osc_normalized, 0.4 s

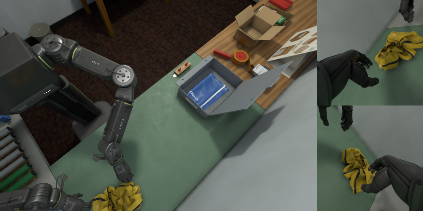R 588 -122 158, 4 2 -100, 96 29 4, 42, tips 13 12 104, 17 66 105, 3 67 105, -11 67 102, -23 69 92. L 614 76 155, 6 -2 -100, -95 31 -7, 38, tips 13 -14 104, 17 -66 106, 3 -64 105, -11 -65 103, -23 -67 92. Base. Camera 690 239 951, -27 23 -94, 66 75 -1

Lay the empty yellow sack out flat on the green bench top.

[0.050, -0.104, -0.161, 0.008, -0.041, 0.095, -0.05, 0.000, 0.000, 0.000, 0.000, 0.000, 0.000, 0.000, 0.000, 0.000, 0.000, 0.000, 0.000, 0.000, 0.000, 0.000, 0.091, -0.070, -0.144, -0.008, -0.060, -0.097, -0.03, 0.000, 0.000, 0.000, 0.000, 0.000, 0.000, 0.000, 0.000, 0.000, 0.000, 0.000, 0.000, 0.000, 0.000, 0.000, 0.000, 0.000, 0.000]
